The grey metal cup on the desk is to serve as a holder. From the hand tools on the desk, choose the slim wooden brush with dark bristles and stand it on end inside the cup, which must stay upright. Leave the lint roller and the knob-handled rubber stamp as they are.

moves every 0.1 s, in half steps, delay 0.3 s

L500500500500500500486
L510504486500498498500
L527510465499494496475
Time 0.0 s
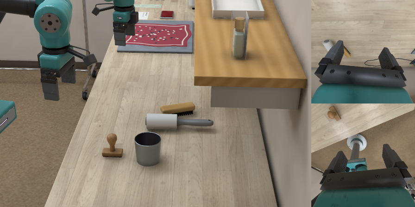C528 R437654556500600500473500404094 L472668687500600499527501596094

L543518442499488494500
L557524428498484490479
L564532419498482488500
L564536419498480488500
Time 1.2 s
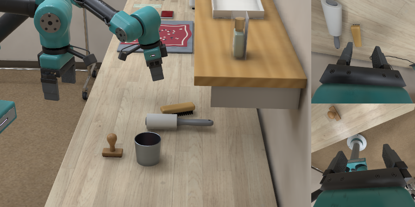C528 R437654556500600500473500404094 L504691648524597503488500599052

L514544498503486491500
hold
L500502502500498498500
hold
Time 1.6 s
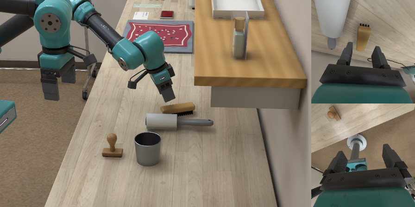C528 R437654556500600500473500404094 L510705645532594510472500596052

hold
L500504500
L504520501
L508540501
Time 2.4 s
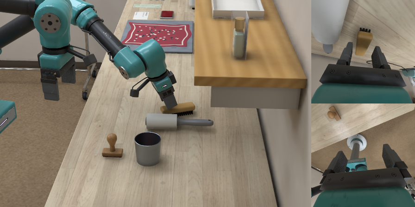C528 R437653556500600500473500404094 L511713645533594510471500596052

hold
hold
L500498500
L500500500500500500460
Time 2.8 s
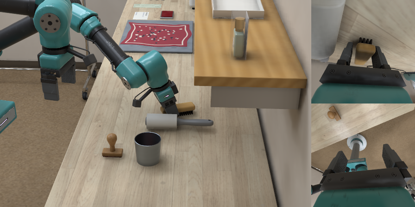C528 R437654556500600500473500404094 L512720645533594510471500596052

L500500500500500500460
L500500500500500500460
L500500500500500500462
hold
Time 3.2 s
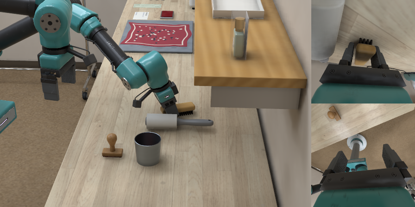C528 R437654556500600500473500404094 L512720645533594510471500596038

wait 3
L500480500498498500500
L498460498494496503500
L496438490485490509500
L493430483478482514500
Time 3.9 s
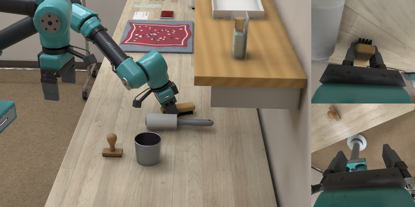C528 R437654556500600500473500404094 L512719645533594510471500596037

L490426475472478515500
L489434469472478515500
L488442463472478515500
L487450458472478517500
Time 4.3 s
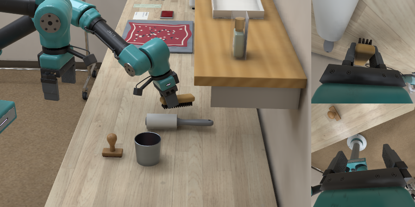C528 R437654556500600500473500404094 L511706643525597500461510592037

L486454452472478517500
L483460448472478515500
L482466442472478515500
L482470438472478515500
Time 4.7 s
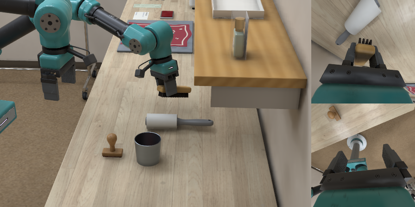C528 R437654556500600500473500404094 L508693634515597483445523580037

L481474434472478515500
L479476435472478515500
L478480431472478515500
L478482429472478515500
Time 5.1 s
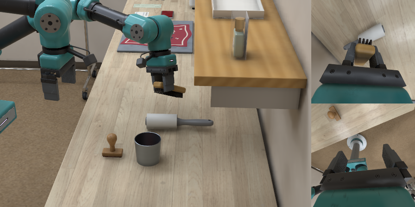C528 R437654556500600500473500404094 L504686621509593465430531564037

L480486428470478515500
L480490430470478515500
L480492430472478515500
L480492430472478515500
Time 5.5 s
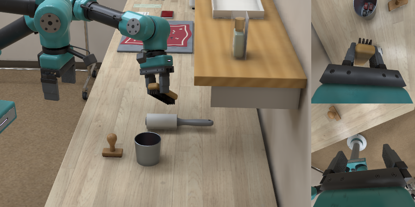C528 R437654556500600500473500404094 L500682606506585448417533544037

L481494434472478515500
L484496438472478515500
L484498442472478515500
L485500446472478515500
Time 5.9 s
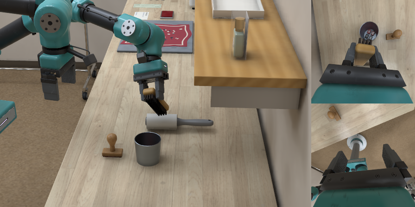C528 R437654556500600500473500404094 L495680591507572431407530522037

L488500453470478515500
L492502461472480515500
L493502471476482512500
L495502481481486509500
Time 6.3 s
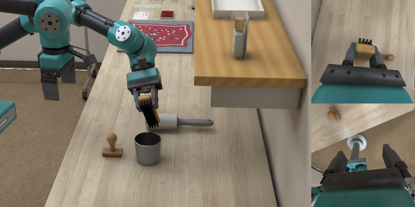C528 R437654556500600500473500404094 L492680578512558419402521501037

L499500492491492506500
hold
hold
L505514505493500505500
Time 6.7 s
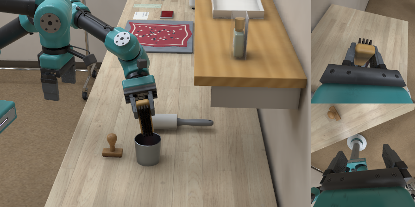C528 R437654556500600500473500404094 L491680573518545413402512486037

L510532511484500511500
L510550514482500511500
L508556513482502511500
L505552507
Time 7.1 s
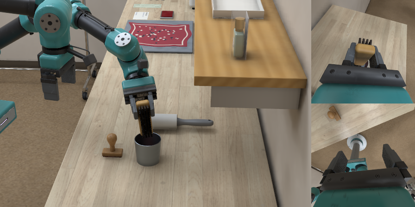C528 R437653556500600500473500404094 L492682573517543411401508485037

L503544504496500503500
L498526500
L500520500
L500510500
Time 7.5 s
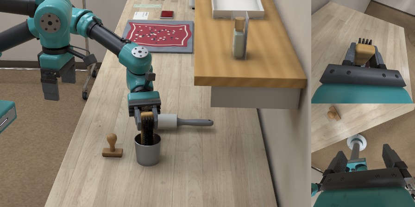C528 R437654556500600500473500404094 L493694575514534407401500485037

L500504500
hold
hold
L500502500500500500523
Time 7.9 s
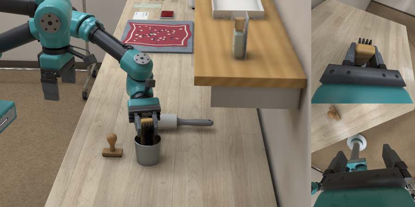C528 R437653556500600500473500404094 L493697575514534407401500485037

hold
hold
hold
L500500500
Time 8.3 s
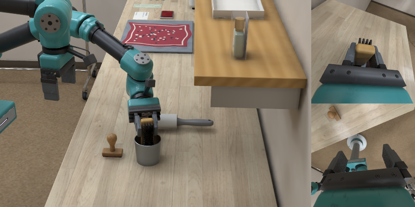C528 R437654556500600500473500404094 L493697575514534407401500485046

hold
L499494508
L496484525
L493466542500500500534
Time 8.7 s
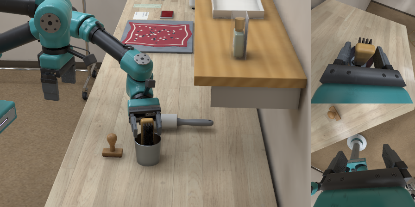C528 R437654556500600500473500404094 L493697575514534407401500485060

L491448554
L491434558
L493426556
L493428546
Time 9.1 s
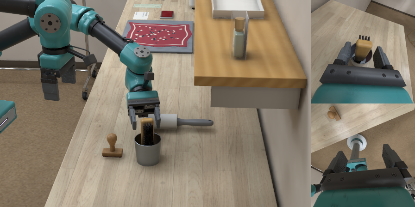C528 R437654556500600500473500404094 L492690584515534407401500485069

L494436537
L496454525
hold
L500496500
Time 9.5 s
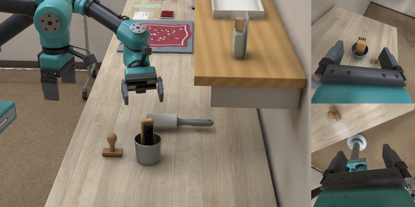C528 R437654556500600500473500404094 L490675594514534407401500485094

hold
hold
hold
hold
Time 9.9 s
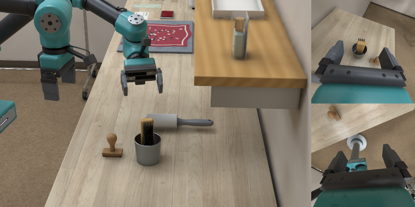C528 R437653556500600500473500404094 L490672595514534407401500485094

hold
hold
hold
hold
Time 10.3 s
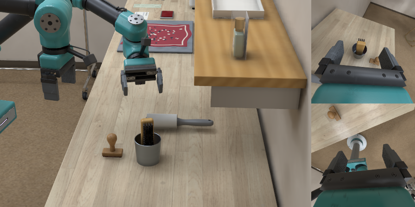C528 R437654556500600500473500404094 L490672595514534407401500485094

hold
hold
hold
hold
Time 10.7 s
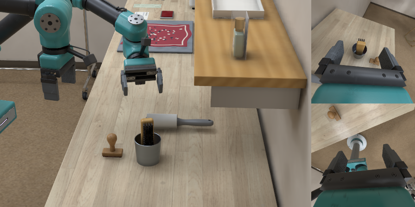C528 R437654556500600500473500404094 L490672595514534407401500485094

done
